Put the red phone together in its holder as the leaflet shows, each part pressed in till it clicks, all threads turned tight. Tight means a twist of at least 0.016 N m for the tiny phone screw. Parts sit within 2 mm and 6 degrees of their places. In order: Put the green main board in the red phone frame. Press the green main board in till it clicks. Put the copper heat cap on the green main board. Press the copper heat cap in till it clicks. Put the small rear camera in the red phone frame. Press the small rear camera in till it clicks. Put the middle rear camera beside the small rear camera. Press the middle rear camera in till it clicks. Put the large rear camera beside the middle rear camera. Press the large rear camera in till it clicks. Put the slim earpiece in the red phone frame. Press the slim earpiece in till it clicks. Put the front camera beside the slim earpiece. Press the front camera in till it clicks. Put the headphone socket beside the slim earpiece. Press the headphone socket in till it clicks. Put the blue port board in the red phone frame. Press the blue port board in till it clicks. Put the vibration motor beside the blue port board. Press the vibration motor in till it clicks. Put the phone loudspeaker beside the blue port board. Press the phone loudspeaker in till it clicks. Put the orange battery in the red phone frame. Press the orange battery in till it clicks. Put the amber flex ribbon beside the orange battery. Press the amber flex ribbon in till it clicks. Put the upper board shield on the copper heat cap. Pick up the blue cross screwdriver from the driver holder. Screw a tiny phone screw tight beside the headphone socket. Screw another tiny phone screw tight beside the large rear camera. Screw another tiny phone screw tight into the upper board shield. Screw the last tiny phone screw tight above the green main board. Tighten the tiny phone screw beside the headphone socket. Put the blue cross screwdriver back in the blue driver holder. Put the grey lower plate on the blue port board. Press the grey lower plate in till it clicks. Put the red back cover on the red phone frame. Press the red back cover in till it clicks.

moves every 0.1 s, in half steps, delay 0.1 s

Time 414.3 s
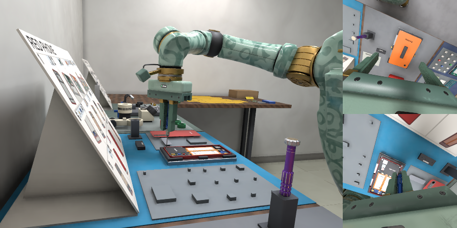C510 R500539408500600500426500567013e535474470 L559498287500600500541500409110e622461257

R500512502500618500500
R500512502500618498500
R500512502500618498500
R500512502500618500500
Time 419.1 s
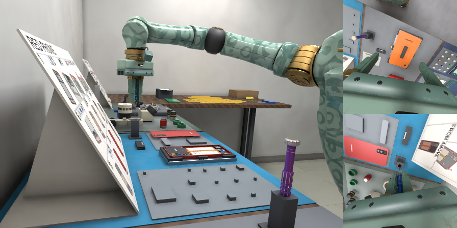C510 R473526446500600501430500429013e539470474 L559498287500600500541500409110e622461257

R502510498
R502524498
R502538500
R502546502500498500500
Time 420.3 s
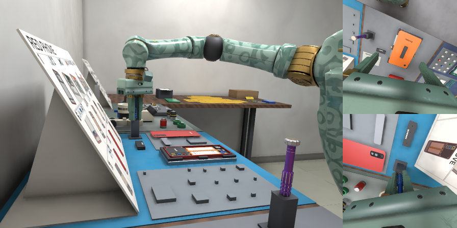C510 R473540446500600500430500428031e538476475 L559498287500600500541500409110e622461257

hold
hold
hold
hold
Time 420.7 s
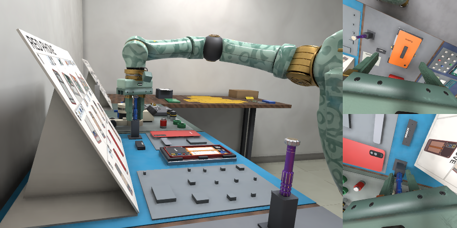C510 R473540446500600501430500428032e538476475 L558499287500600500541500409110e622461257

hold
hold
hold
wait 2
R511494490
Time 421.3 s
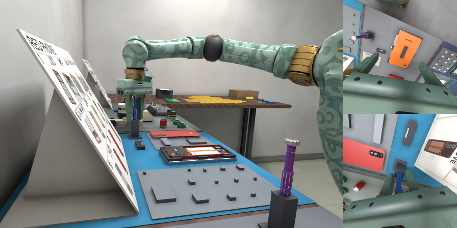C510 R473540446500600501430500428032e538476475 L558499287500600500541500409110e622461257

R523490480
R534488469
R550490456500504500497
R585506433500516500500
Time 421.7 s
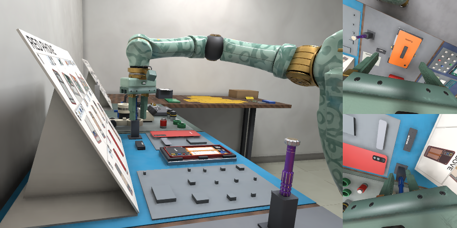C510 R477539442500600501430500428032e539476477 L559499287500600500541500409110e622461257

R617522416500532500500
R615536430500548498500
R587544461498556498500
R533542503498552498500
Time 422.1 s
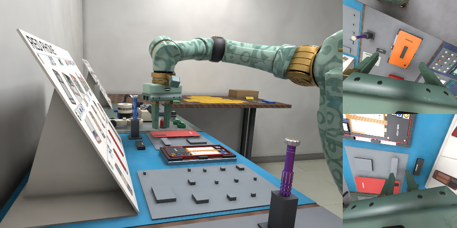C510 R497543426499600501416500445029e542477481 L559499286500600500541500409110e622461257

R487532536498542498500
R478518532498524500500
R492506513500508500500
hold
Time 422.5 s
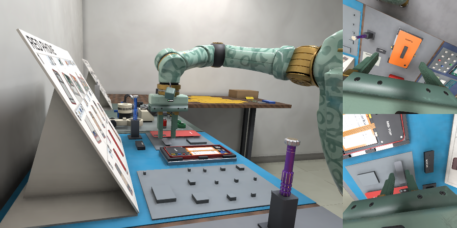C510 R499550430500600500404500473029e543482485 L558499287500600500541500409110e622461257

hold
R500506500
R500510500
R500510500
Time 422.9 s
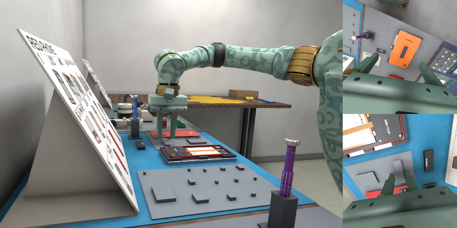C510 R499551430500600500404500473029e543482485 L559498287500600500541500409110e622461257

R500510500
R502508500
R502504500500500500497
hold
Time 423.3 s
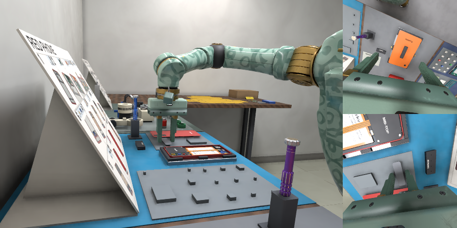C510 R499553430500600500404500473029e543483484 L558499287500600500541500409110e622461257

hold
hold
hold
R500498500500500500497
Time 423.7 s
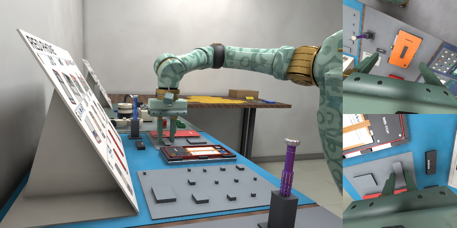C510 R499553430500600500404500473026e543483484 L558499287500600500541500409110e622461257

hold
R500498500500500500497
hold
R502498502500500500497
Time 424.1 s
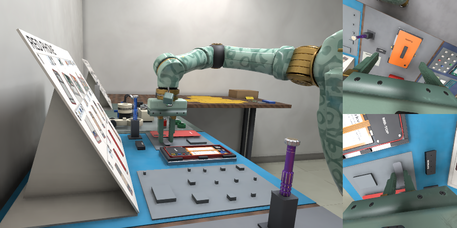C510 R499553430500600500404500473020e543483484 L558499287500600500541500409110e622461257

hold
hold
R500500500
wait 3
R502484500
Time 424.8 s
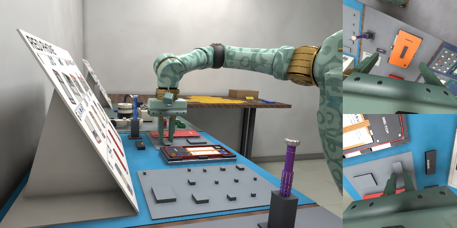C510 R499553430500600500404500473020e543483484 L559499287500600500541500409110e622461257

R506470497500500500497
R528466486e507484507
R559472473e509484509
R585476459
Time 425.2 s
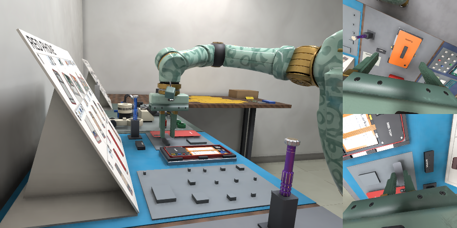C510 R501549428500600500404500473020e544481485 L559499287500600500541500409110e622461257

R603482448
R611494443
R609506445
R594516454
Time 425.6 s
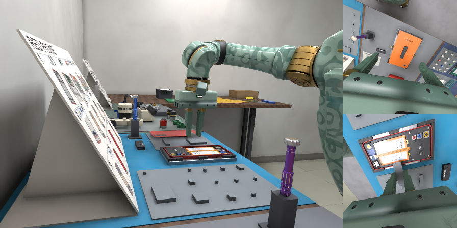C510 R522545417500600500404500473020e544479485 L559498287500600500541500409110e622461257

R574518465
R543514479
hold
hold
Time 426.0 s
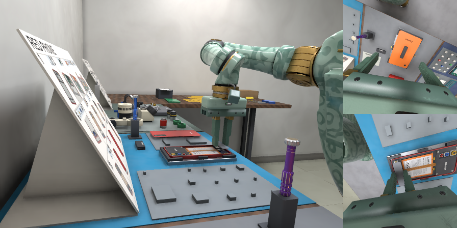C510 R537548410500600500404500473020e540479480 L559499287500600500541500409110e622461257

hold
hold
R502502498
R504506497
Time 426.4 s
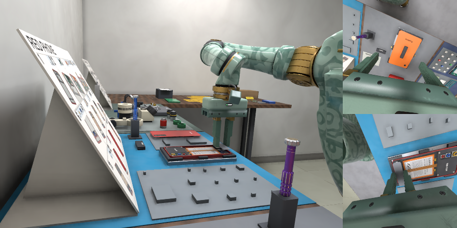C510 R537548409500600500404500473020e540480480 L559499287500600500541500409110e622461257

R502508498
R502506500
R500504500
R500502500498500500505
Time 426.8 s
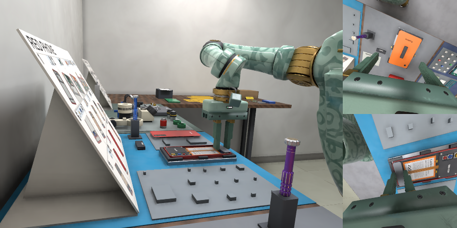C510 R537550409501600500404501473020e539480479 L558499287500600500541500409110e622461257

hold
hold
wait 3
R502496500
R502492502
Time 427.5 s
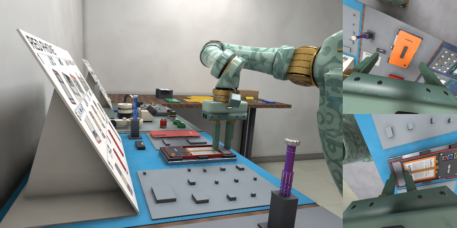C510 R537550409500600499404500473025e540481480 L559499287500600500541500409110e622461257

hold
R500496502500502500475
hold
hold
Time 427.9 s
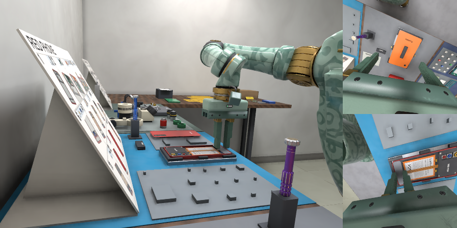C510 R537549409500600499404500474001e540480480 L559499287500600500541500409110e622461257

R500500502
R500502502
R502516502
R504528499
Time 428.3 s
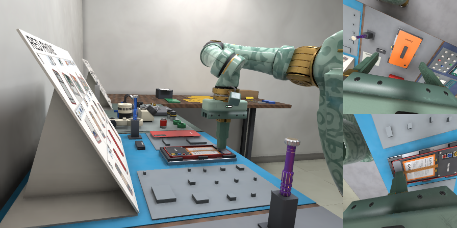C510 R537550409500600499403500474000e540480480 L559499287500600500541500409110e622461257

R504524499e495504495
R504524501
R502514502502498498500
R502504502
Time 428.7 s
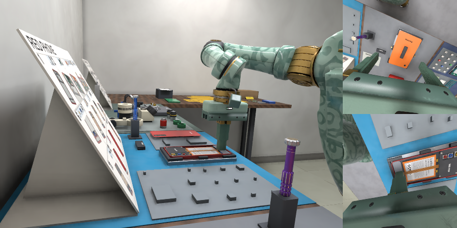C510 R537551409499600499404499474000e540480480 L559499287500600500541500409110e622461257

R502502500
R502502500
hold
hold
R502494500
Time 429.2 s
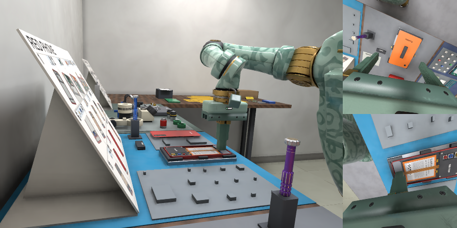C510 R537551409500600500404500473000e540480480 L559498287500600500541500409110e622461257

R499486504500504500540
R483478525500526500540
R467476549500550500540
R450480574500574500540
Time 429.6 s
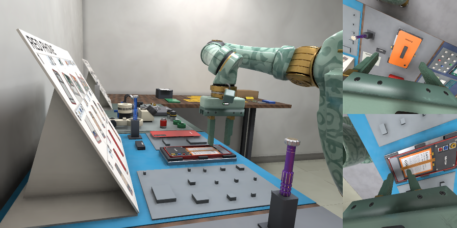C510 R535547413500600500401500486046e541480482 L559499286500600500541500409110e622461257

R437484590500592500539
R432492597500598500500
R432500599500600500500
R432508599502600500500
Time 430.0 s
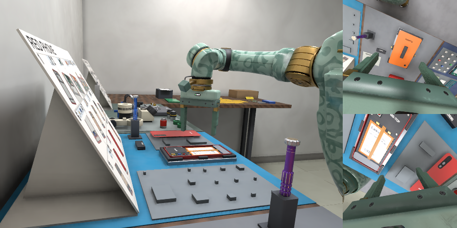C510 R522545432501600499414501551085e553485495 L559498287500600500541500409110e622461257

R434516597502596502500
R444522583502582502500
R457522565502564502500
R475514536502538502500
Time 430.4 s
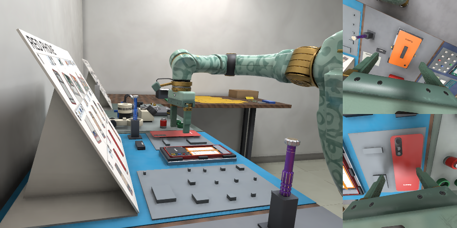C510 R509549451500600499463501593085e561490501 L559498287500600500541500409110e622461257

hold
hold
hold
R500506500
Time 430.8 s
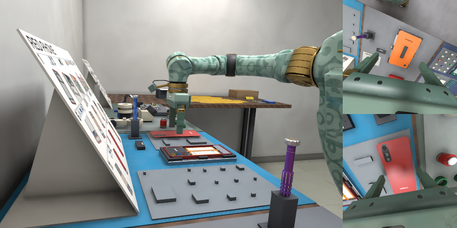C510 R507550454500600500473500596085e562490501 L559498287500600500541500409110e622461257

R500512500
R502516502
R502514500
R502508500
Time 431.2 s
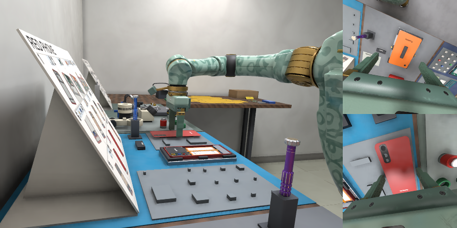C510 R507553454500600500473500596085e561490501 L558499287500600500541500409110e622461257

R500504500500498500496
hold
R500500500500500500496
hold
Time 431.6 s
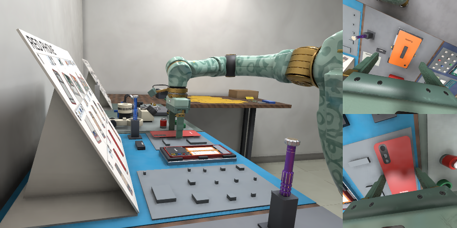C510 R507554454500600500472500596077e561490501 L558499287500600500541500409110e622461257

R502498500500500500496
hold
hold
R500500500500500500506
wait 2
R502482502
R504466497
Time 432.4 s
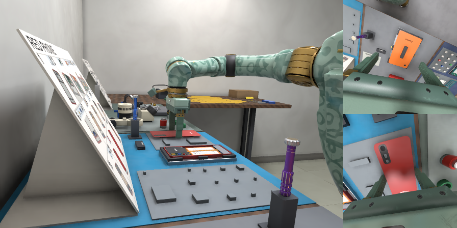C510 R507554454500600500473500596076e561490501 L559499287500600500541500409110e622461257

R508464473
R516472445e474480486
R524478418
R530482401
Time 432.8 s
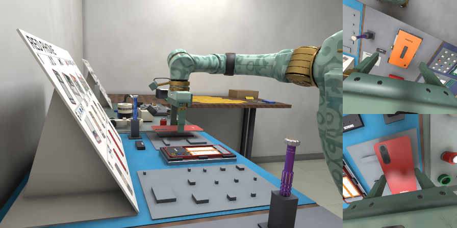C510 R508548448500600500473500596076e559488499 L559498287500600500541500409110e622461257

R532490392
R532496390e441474442
R532504390e439472430
R531510394e443482428
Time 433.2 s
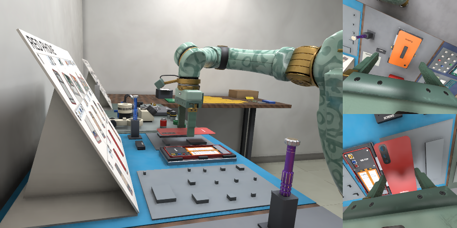C510 R514545426500600501473499596076e547483489 L558499287500600500541500409110e622461257

R527514409
R522516430
R512512460
hold
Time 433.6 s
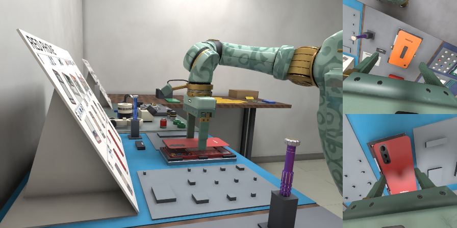C510 R520548406500600501473499596076e536480475 L558499287500600500541500409110e622461257

hold
hold
hold
hold
hold
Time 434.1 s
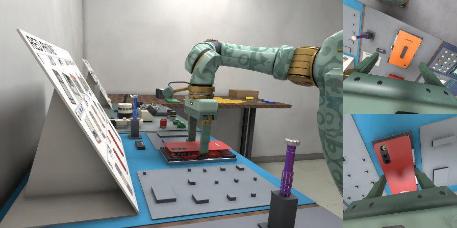C510 R520548405500600500473500596076e536481474 L559499287500600500541500409110e622461257

R500498502
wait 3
R500502500
R500506500500502500500
R502508500
R502506500500500500500
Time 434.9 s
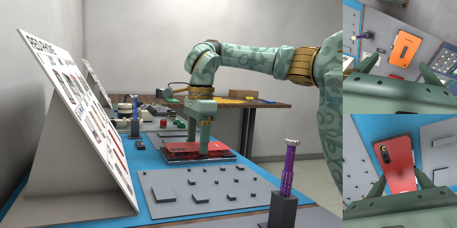C510 R520549405500600500473500596076e536481474 L559499287500600500541500409110e622461257

hold
R500502502500500500510
R500500502500500500504
hold
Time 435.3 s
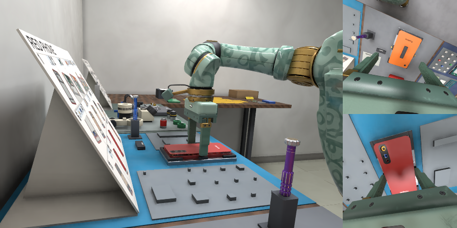C510 R520550405500600500473500596081e535481474 L559499287500600500541500409110e622461257

R502498500
hold
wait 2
R500492500
R500488500
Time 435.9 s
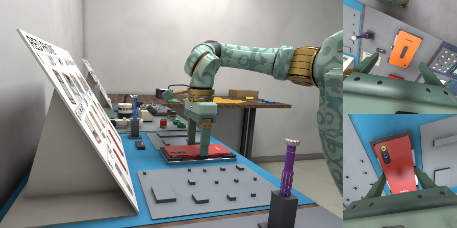C510 R520550405500600500473500596080e536481474 L558499287500600500541500409110e622461257

R502490500
R502496502500500500460
R502500502500500500460
R502500502500500500460
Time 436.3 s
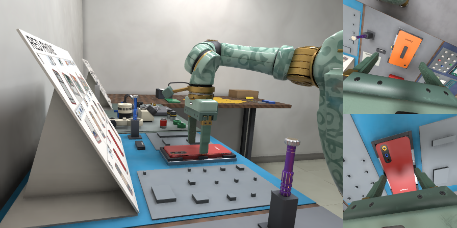C510 R520549405500600500473500596063e536481474 L559499287500600500541500409110e622461257

R502500500500500500460
R500498500
hold
R502502500
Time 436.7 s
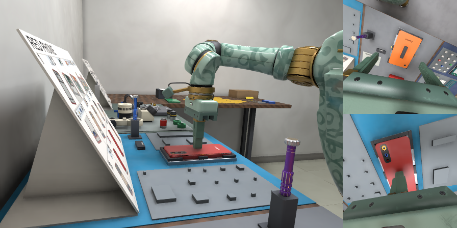C510 R520549405500600500473500596000e536481474 L559499287500600500541500409110e622461257

R502516502
R504528501
R502526502
hold
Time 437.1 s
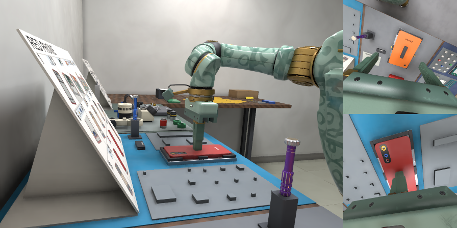C510 R520550405499600500473500596000e536482474 L559498287500600500541500409110e622461257

R502514502
R500504502
R500502502
hold
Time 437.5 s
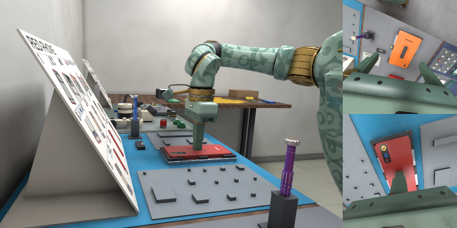C510 R520550405500600500473500596000e536482474 L559499287500600500541500409110e622462257

hold
hold
R500484502
R504466501500500500540
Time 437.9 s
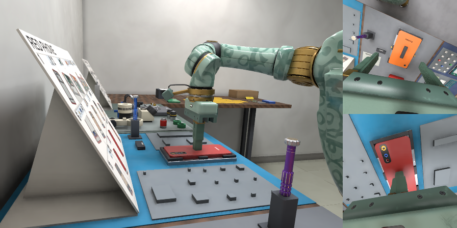C510 R520550405500600500473500596000e536482474 L559499287500600500541500409110e622461257

R518452497500500500540
R536444495500500500540
R552430494500500500536
R562420495e510458502
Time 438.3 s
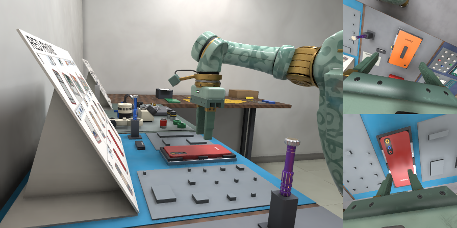C510 R525539404500600500473500596057e537478475 L558499287500600500541500409110e622461257

R558426493
R546442495
R526468498
hold
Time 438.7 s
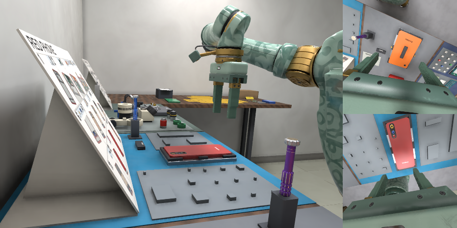C510 R536525403500600499473501596070e539471475 L559499287500600500541500409110e622461257

hold
hold
hold
hold
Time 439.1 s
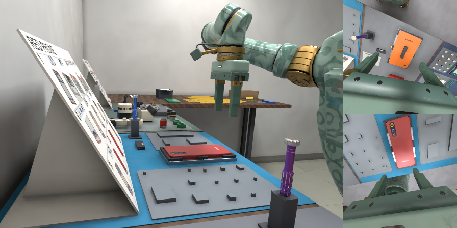C510 R536525403500600499473501596070e539470475 L559499287500600500541500409110e622461257

hold
hold
hold
hold
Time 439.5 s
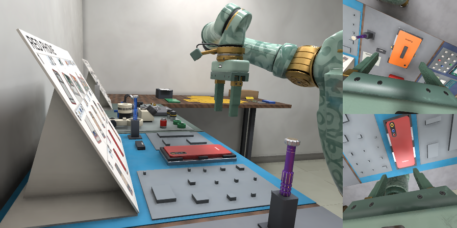C510 R536525403500600499473501596070e539470475 L559499287500600500541500409110e622461257

hold
hold
hold
hold
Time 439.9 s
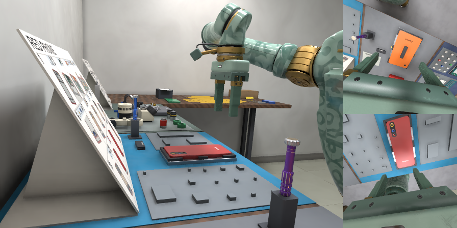C510 R536525403500600499473501596070e539470475 L559499287500600500541500409110e622461257

done
